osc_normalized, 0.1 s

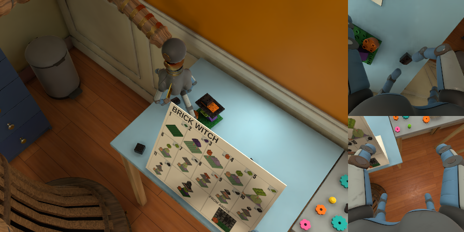R 645 -416 237, 49 9 -87, -36 -89 -29, 195, tips 0 -110 179, 109 0 179, 0 109 179, -109 0 179. L 616 286 30, 0 0 -100, -95 -30 0, 48, tips 0 34 163, 146 0 158, 0 -33 163, -144 0 159. Base. Camera 460 -470 1198, 10 50 -86, 97 -22 -2

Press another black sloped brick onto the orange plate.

[0.000, 0.000, 0.000, 0.000, 0.000, 0.000, -1.00, 0.000, 0.000, 0.000, 0.000, 0.000, 0.000, 0.000, 0.000, 0.000, 0.000, 0.000, 0.000, 0.000, 0.001, -0.006, 0.000, 0.000, 0.000, 0.55, 0.000, -0.019, 0.000, 0.000, 0.000, 0.000, 0.000, 0.018, 0.000, 0.000, 0.000, 0.000, 0.000, 0.000, 0.000]
